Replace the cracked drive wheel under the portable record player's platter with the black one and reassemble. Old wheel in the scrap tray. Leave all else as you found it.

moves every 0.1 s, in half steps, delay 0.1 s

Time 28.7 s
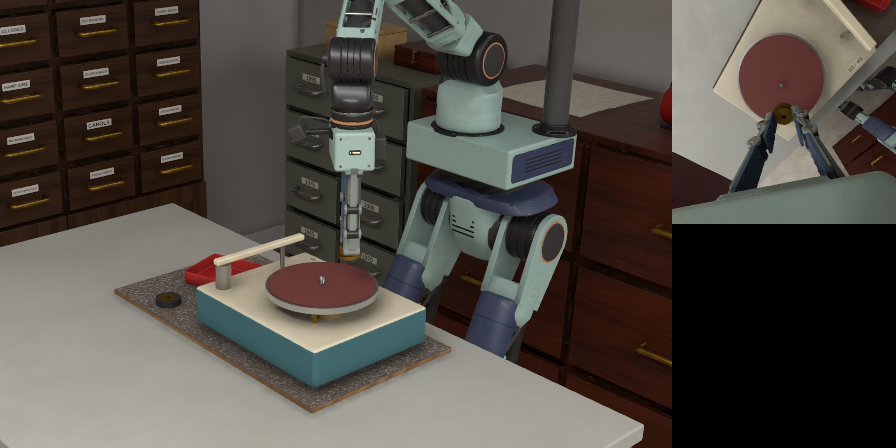C521 R515656651499600500493500600028e528563735

R579540497502512499500
R547562499502510499500
R522578498500510497500
R507568499499508498500
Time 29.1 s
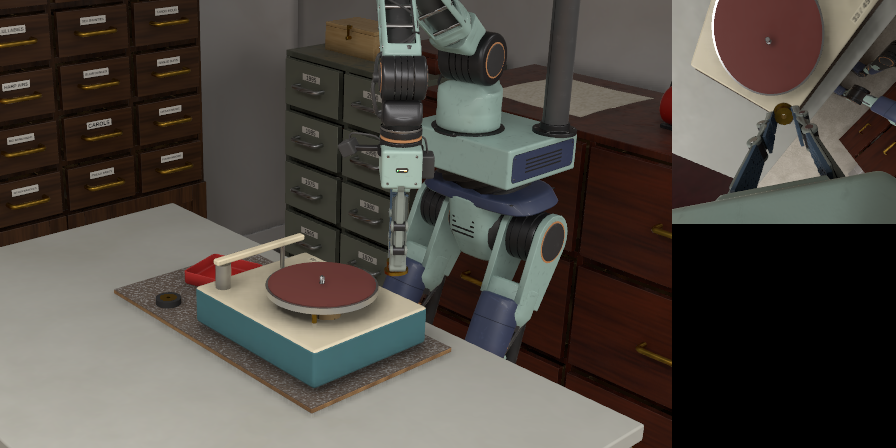C521 R529667650500600500501500600028e531565731

R500546500
R498528501498502501500
R500516500
R500506500
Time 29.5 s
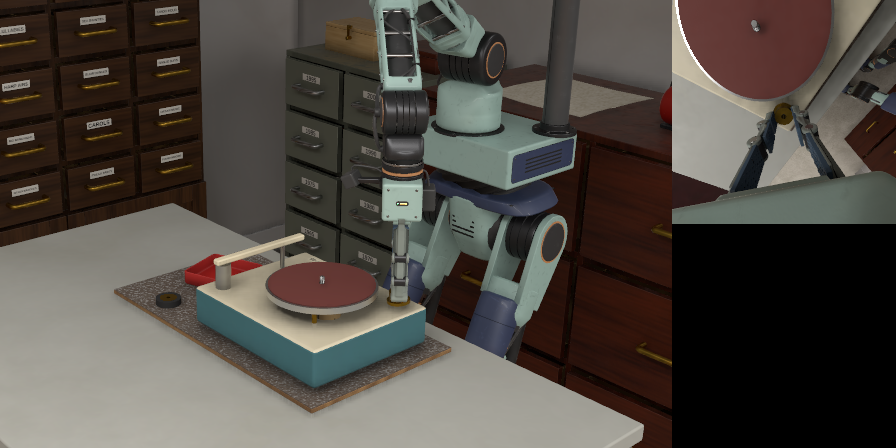C521 R529676650500600500505500600028e530568729

hold
hold
R500502500500500500521
hold
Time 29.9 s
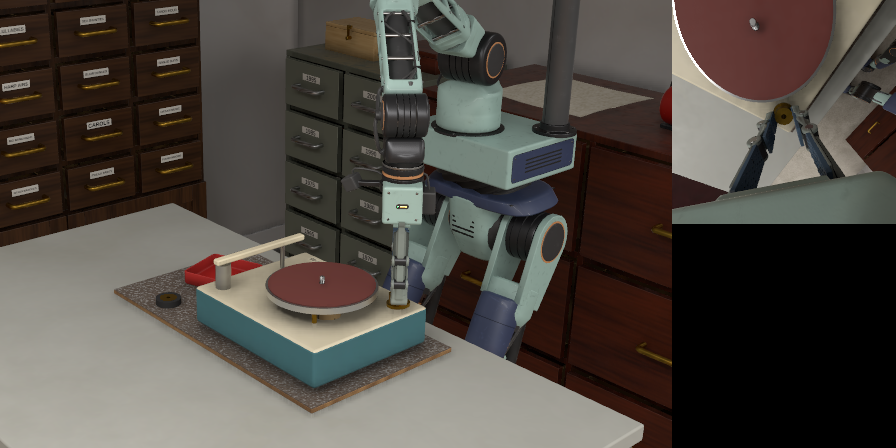C521 R529677650500600499505501600028e531568729

hold
hold
hold
hold
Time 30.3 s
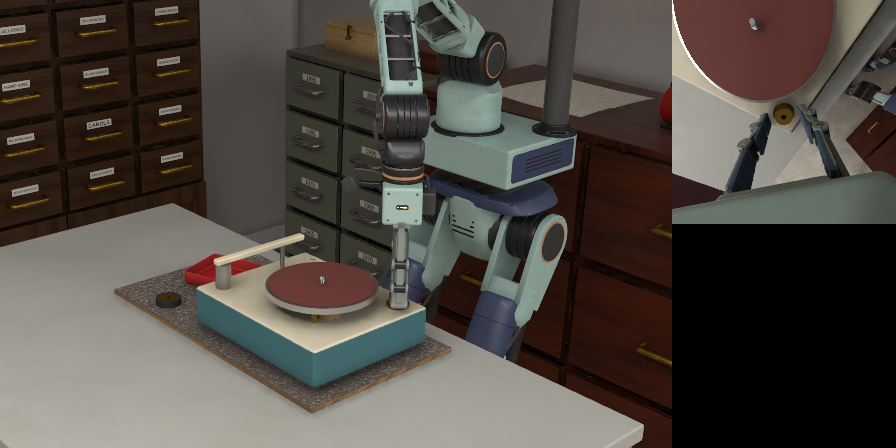C521 R529677650500600499505501600050e531568729

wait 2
R500486500
R500472500
R501464502494504502500
R502468503486508505500
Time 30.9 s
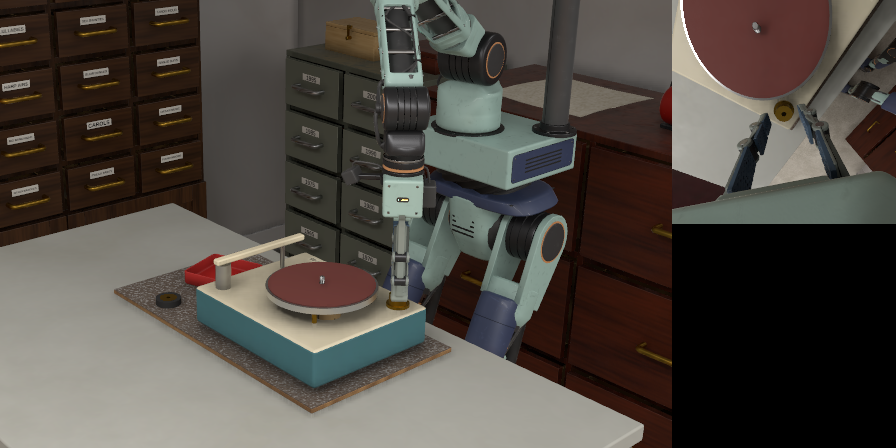C521 R529672650499600498506503600050e531565731

R502470506477510510500e513442543
R502472509471512515478e524432550
R504476515468514514500
R504480522467516516500
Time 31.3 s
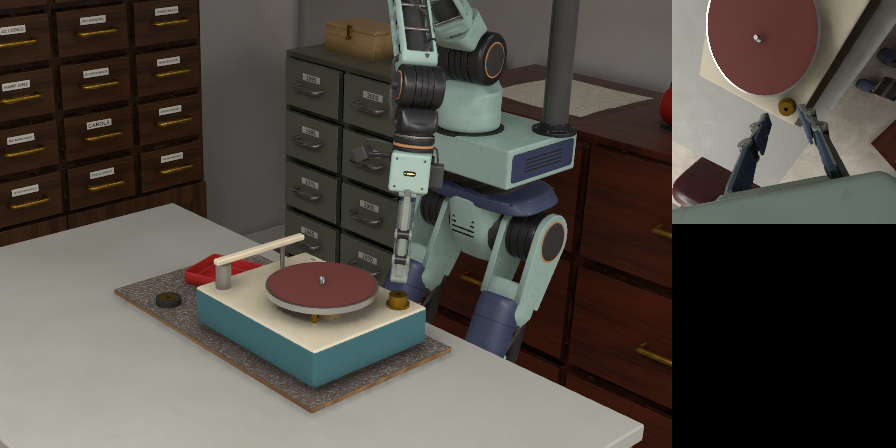C521 R530666652488597478513523596040e537551741

R504486528468516517500
R505492529469514516500
R503498523477510510500
R502500516485508507500
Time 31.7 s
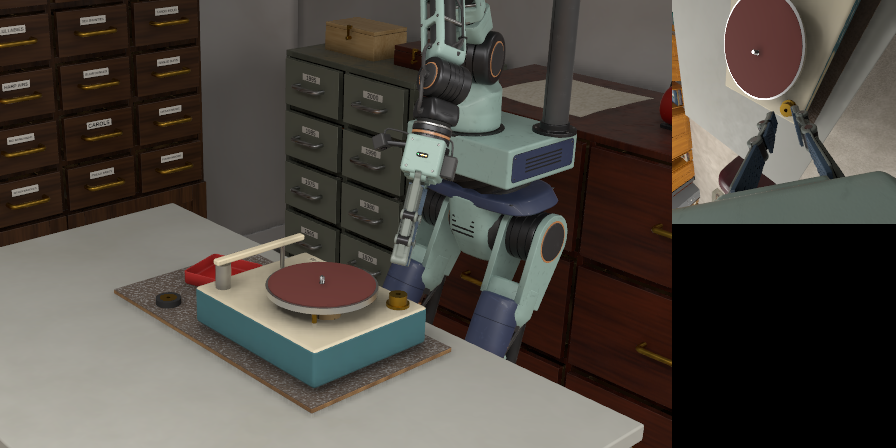C521 R531664658476588459518546587028e554540747

R500502513486508505500
R501502512488508507500e562494498
R503502513488506507500e558496496
R499504516489506506500e542498498
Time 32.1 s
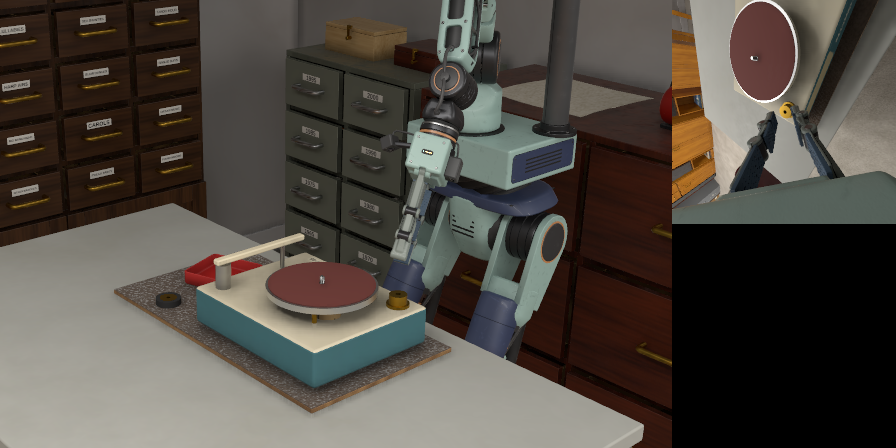C521 R531664660470583453520554582028e564538747

R501502514489506506500e518498501
R501502512486508505500e492500503
R503502510486506505500
R503502510486506505500
